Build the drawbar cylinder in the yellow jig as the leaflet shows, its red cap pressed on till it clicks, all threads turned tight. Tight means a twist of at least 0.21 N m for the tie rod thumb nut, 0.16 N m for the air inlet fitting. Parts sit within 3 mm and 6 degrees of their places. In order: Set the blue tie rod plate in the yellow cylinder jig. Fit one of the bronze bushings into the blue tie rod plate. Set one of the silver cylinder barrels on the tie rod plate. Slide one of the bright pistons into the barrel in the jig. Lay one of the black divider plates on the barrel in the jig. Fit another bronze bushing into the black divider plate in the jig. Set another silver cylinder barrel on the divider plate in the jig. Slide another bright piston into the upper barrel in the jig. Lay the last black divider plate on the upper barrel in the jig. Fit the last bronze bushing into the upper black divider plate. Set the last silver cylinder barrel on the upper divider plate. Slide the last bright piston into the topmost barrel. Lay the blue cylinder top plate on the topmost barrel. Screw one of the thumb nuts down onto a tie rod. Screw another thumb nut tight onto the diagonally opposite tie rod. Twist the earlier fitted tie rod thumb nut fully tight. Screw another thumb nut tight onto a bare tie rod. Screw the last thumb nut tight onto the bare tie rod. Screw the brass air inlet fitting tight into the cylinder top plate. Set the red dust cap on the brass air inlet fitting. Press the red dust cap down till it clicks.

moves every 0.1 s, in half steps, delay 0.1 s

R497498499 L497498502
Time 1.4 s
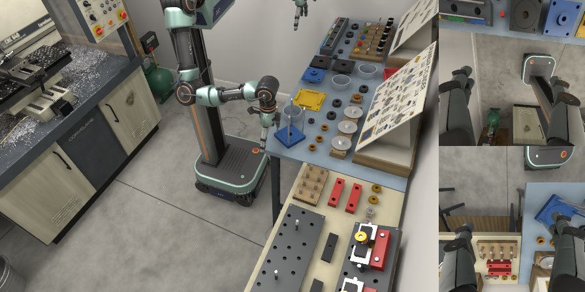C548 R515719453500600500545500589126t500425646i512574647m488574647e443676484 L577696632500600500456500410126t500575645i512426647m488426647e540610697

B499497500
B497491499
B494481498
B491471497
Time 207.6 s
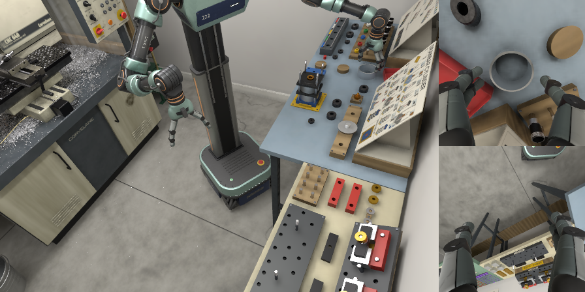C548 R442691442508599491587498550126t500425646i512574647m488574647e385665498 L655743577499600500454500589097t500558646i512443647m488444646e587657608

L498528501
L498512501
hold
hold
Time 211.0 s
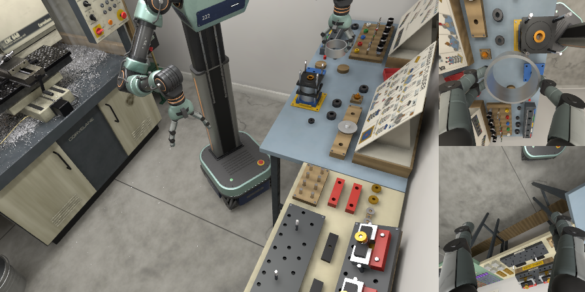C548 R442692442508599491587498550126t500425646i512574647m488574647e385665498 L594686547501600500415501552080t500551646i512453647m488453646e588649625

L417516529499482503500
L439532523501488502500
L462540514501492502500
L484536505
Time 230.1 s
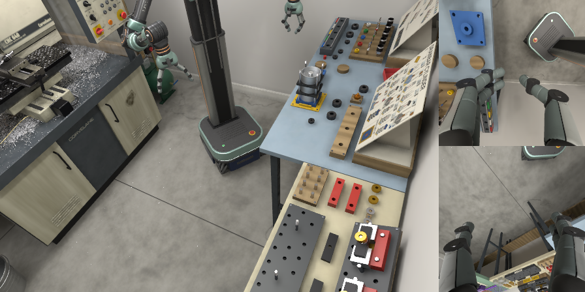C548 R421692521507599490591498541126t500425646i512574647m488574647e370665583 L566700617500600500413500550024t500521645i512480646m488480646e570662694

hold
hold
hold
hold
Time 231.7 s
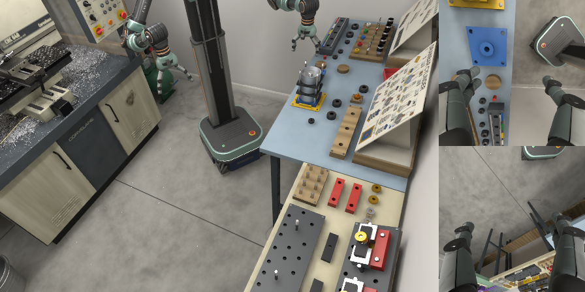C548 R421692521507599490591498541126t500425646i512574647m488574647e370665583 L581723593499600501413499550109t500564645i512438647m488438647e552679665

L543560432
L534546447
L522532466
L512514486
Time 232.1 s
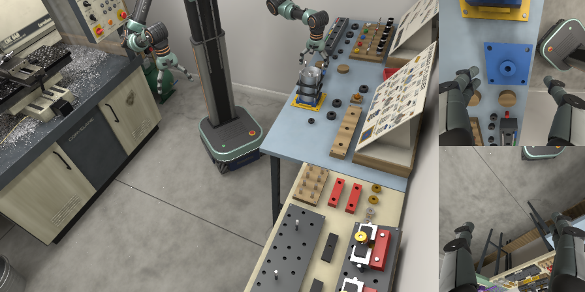C548 R421692521507599491591498541126t500425646i512574647m488574647e370665583 L588734581500600501413499550110t500564646i512437647m488437647e551678652

hold
L501498502
hold
hold
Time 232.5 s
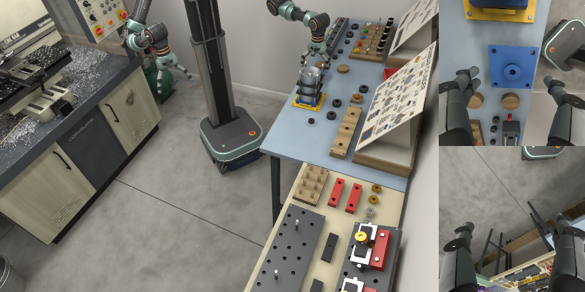C548 R421691521507599490591498541126t500425646i512574647m488574647e370665583 L588734581500600500413500550110t500564646i512437647m488437647e551678651

hold
hold
L499498503
hold
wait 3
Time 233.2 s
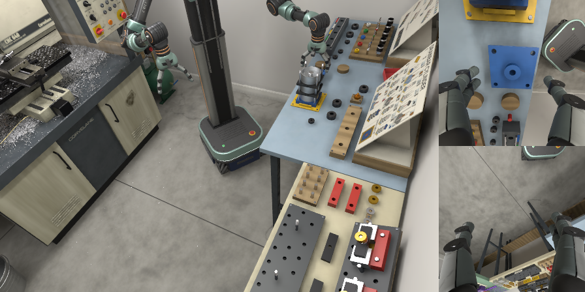C548 R421692521507599490591498541126t500425646i512574647m488574647e370665583 L588734581500600500413500550110t500564646i512437647m488437647e551678651

hold
L501498502
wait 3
L499514503
L500532504
L499546505
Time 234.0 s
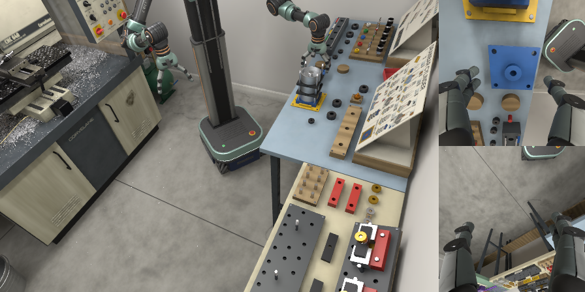C548 R421692521507599490591498541126t500425646i512574647m488574647e370665583 L588738581500600500413500550110t500564646i512437647m488437647e551678651

L499548503
L499540503
L499524503
L498512501
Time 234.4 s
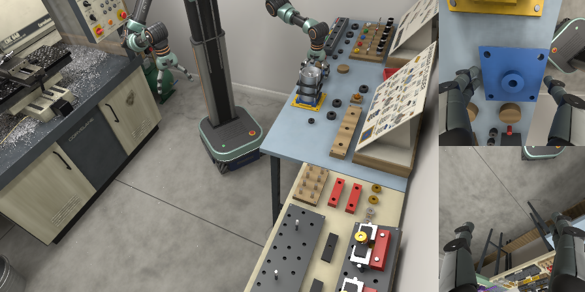C548 R421692521507599490591498541126t500425646i512574647m488574647e370665583 L588747581500600500413500550110t500564646i512437647m488437647e549679650

hold
L501498502
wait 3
Lt500490500i500507500m500507500
Lt500487500i500511500m500511500
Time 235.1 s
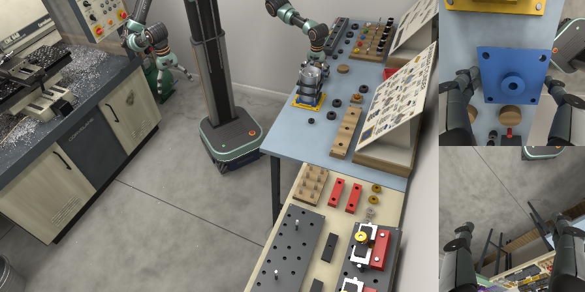C548 R421692521507599490591498541126t500425646i512574647m488574647e370665583 L589747581500600500413500550106t500562646i512439647m488439647e549679650

Lt500489500i500511500m500511500
Lt500504500i500499500m500504500
Lt500490502i500509501m500508501
Lt500474501i500520501m500519501
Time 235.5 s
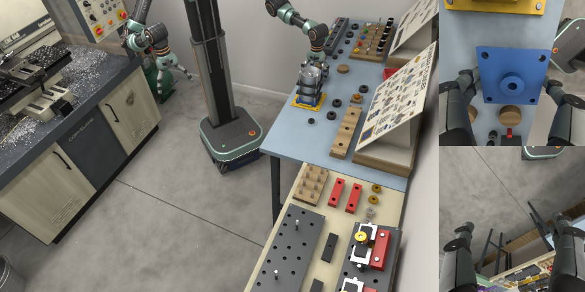C548 R421692521507599490591498541126t500425646i512574647m488574647e370665583 L589747581500600500413500550098t500559646i512444647m488444647e549679650

Lt500462497i500528499m500527499
Lm500527499
Lt500461495i500531498m500530498
hold
L498490501t500462495
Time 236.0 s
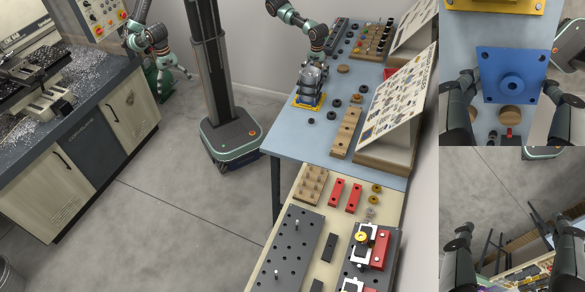C548 R421692521507599490591498541126t500425646i512574647m488574647e370665583 L588747581500600500413500550093t500556646i512445647m488445647e549679650

L498476501
L499450498
L499424494
L495406487
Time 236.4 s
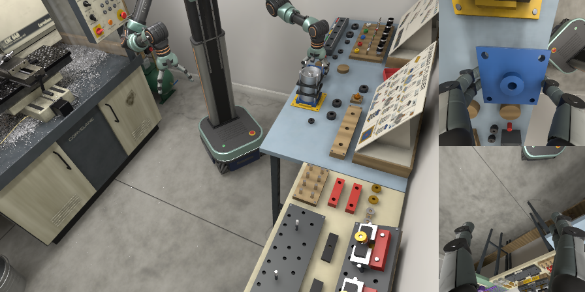C548 R421691521507599490591498541126t500425646i512574647m488574647e370665583 L588736580500600500413500550093t500556646i512445647m488445647e550678651

L492398479
L491398473500498500500
L490400471
L488402472495500499500
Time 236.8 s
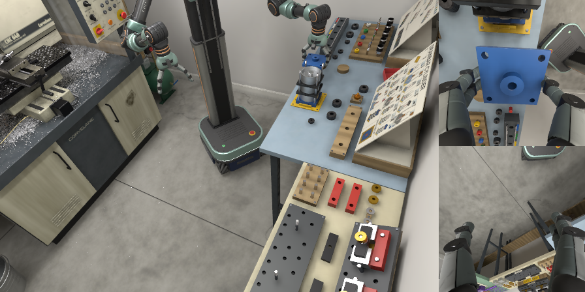C548 R421692521507599491591498541126t500425646i512574647m488574647e370665583 L586715574501600500413501549093t500556646i512445647m488445647e552676645

L488400472485500495500
L484406465480500491500
L481420453480500491500
L475440436
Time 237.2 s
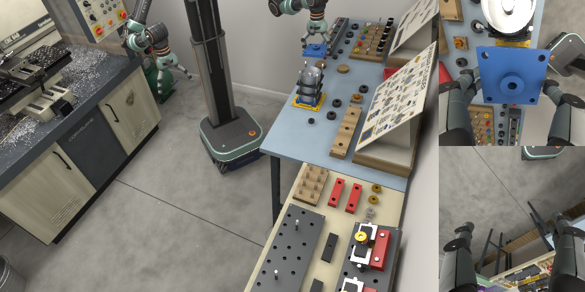C548 R421691521507599490591498541126t500425646i512574647m488574647e370665583 L584699566506599488413511549093t500556646i512445647m488445647e551675640

L471464417499500498500
L470488415507500503500
L475504427513500506500
L484512454516500507500
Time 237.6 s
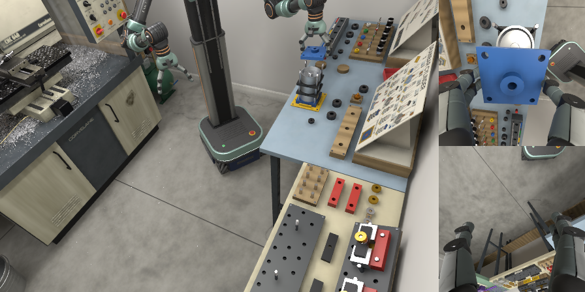C548 R421692521507599491591498541126t500425646i512574647m488574647e370665583 L577696548503600494413506549093t500556646i512445647m488445647e545667621

L492520479514500508500
L498518497510500505500
hold
hold
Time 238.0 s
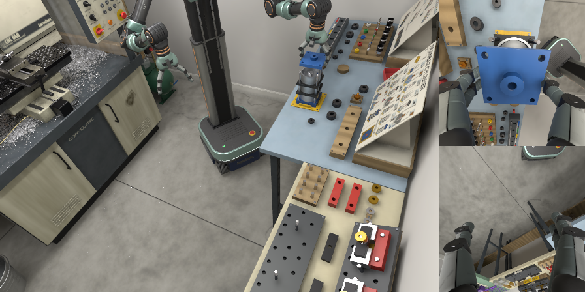C548 R421691521507599490591498541126t500425646i512574647m488574647e369665583 L577700546500600501413500549093t500556646i512445647m488445647e545663616

hold
hold
hold
hold
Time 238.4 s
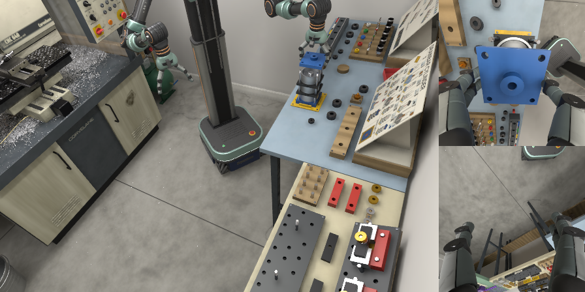C548 R421692521507599491591498541126t500425646i512574647m488574647e369665583 L577700546500600500413500549093t500556646i512445647m488445647e545663616

hold
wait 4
L494500494
L489502486
L485502483
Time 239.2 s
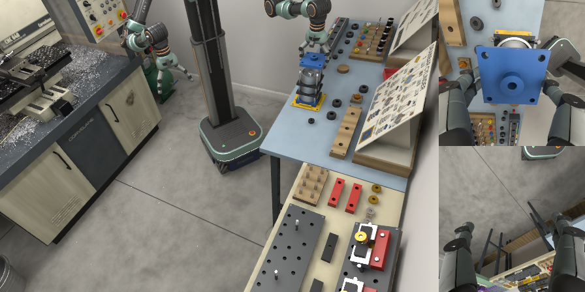C548 R421692521507599490591498541126t500425646i512574647m488574647e369665583 L576701544500600500413500549093t500556646i512445647m488445647e544663615

L486502485
L490502492
L497502499
L500504504
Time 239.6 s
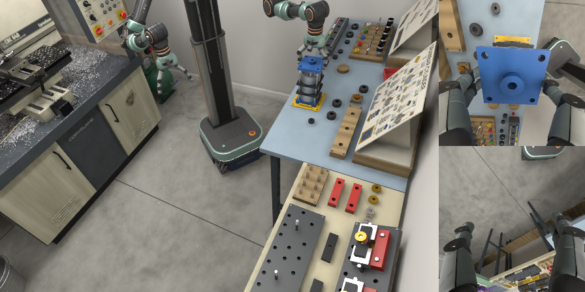C548 R421692521507599491591498541126t500425646i512574647m488574647e369665583 L574702542500600500413500549093t500556646i512445647m488445647e543662613

L500510504
L500514504
L499514503
L499512503
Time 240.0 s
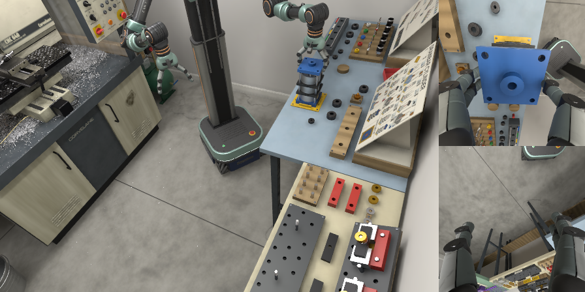C548 R421692521507599490591498541126t500425646i512574647m488574647e369665583 L574706542500600500413500549093t500556646i512445647m488445647e542662614

L499508503
hold
hold
hold
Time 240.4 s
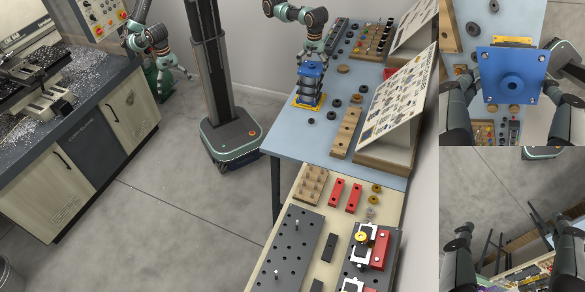C548 R421692521507599491591498541126t500425646i512574647m488574647e369665583 L574708542500600500413500549093t500556646i512445647m488445647e542663614

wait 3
L500494504
hold
hold
L499494503
hold
L499498503
L499504503
L499508503
